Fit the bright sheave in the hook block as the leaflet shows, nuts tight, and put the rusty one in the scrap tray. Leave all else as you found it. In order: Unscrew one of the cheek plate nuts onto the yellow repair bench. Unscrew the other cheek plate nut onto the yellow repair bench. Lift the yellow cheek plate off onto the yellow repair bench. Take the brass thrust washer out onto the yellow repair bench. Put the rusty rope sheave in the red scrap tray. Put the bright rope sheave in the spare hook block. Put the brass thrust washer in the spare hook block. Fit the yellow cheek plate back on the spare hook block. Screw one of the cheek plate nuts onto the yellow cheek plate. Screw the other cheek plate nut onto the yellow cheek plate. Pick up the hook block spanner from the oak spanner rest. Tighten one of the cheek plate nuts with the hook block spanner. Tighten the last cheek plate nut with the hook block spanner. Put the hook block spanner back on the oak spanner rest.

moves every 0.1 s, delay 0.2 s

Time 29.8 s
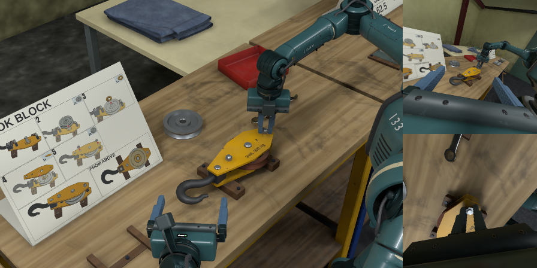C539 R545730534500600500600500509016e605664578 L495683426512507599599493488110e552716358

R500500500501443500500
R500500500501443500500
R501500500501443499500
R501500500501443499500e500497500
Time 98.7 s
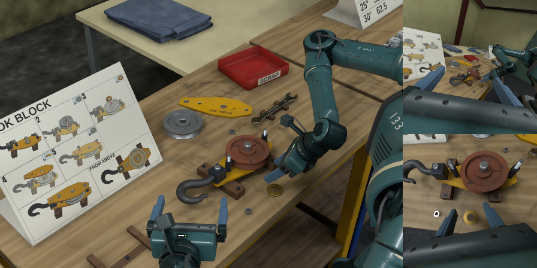C539 R544731501448580529547499588060e581675560 L495683426512507599599493488110e553715358

R478481538502500506500
R484487529502500505500
R490493517
R495496508501500501500
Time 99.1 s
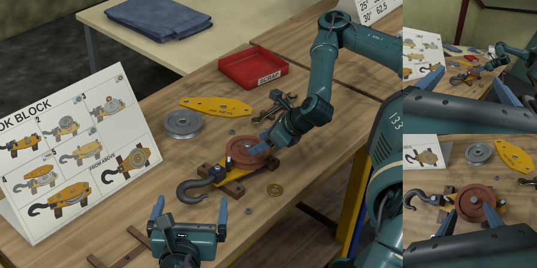C539 R535724517441574532547500588060e591668570 L495683426512507599599493488110e553715358

R498498504
hold
hold
hold
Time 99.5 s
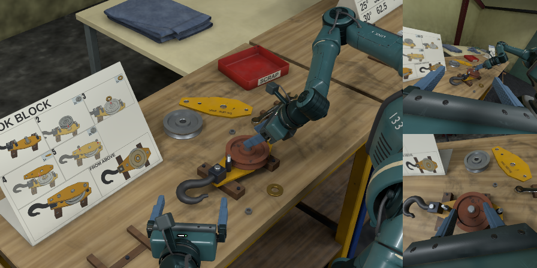C539 R534723519440573532547499588060e593667571 L495683426512507599599493488110e553715358

hold
R499504501
R497508502
R495514503500500501500
R494518503
R495518503
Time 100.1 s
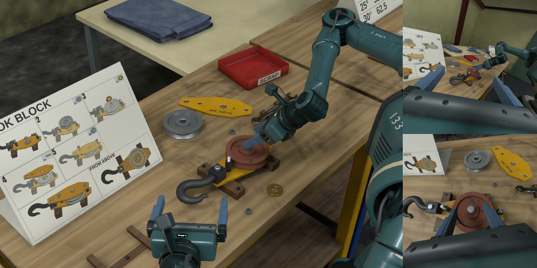C539 R533725520440573532547499588060e593670571 L495683426512507599599493488110e553715358

R496516503
R497511502e499503499
R498507501e499501499
hold
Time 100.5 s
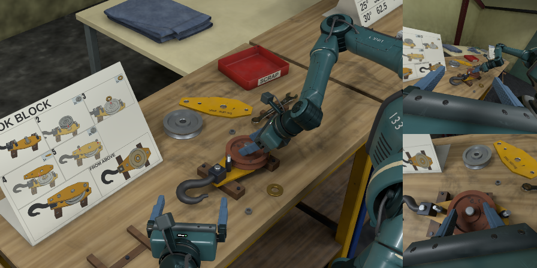C539 R531733521440573532547500588060e592673570 L495683426512507599599493488110e553715358

hold
R501500500500499500460
R501500500500499500460
R500500500500500500460
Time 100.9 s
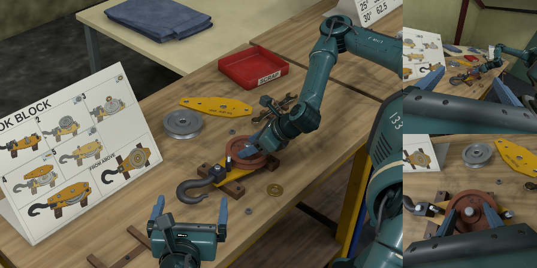C539 R530734521440573532547500588060e593673570 L495683426512507599599493488110e553715358

R500500500500501500460
R500500500500500500490
R499500500500500500490
R499500500500500500490
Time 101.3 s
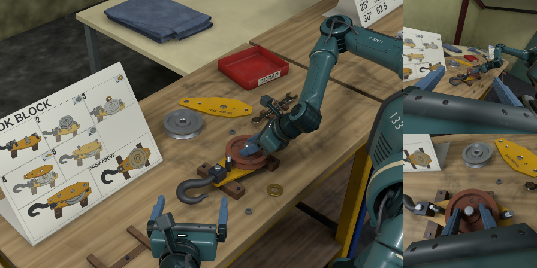C539 R530734521439573532547500588043e593673570 L495683426512507599599493488110e553715359

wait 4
R499496500
R499491500
R499481500
R500471500
R500467500e501482501
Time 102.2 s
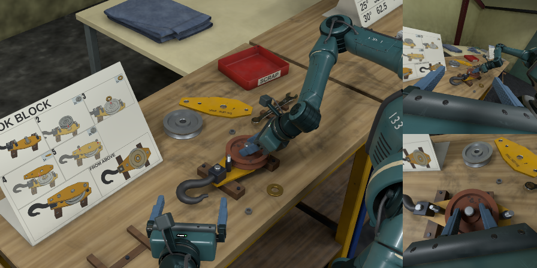C539 R530733521441574531547500588043e593672571 L494683426512507599599493488110e553715358

R501466501e502481502 Le500500500
R501470508500501501500e509484506
R502479517e516488510
R504489530500502501500e526493516
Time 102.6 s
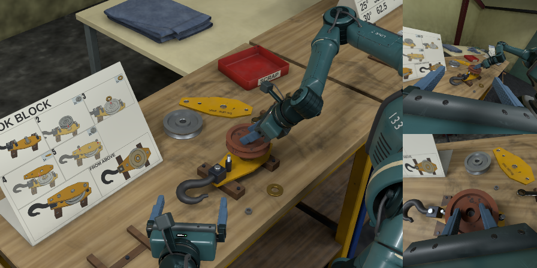C539 R531720522440574532547500588043e595665573 L494683426512507599599493488110e553715358

R506495542501503501500e535497520
R507500549501503501500e541501520
R507502551500503501500e542501517
R507502551500504501500e541501514
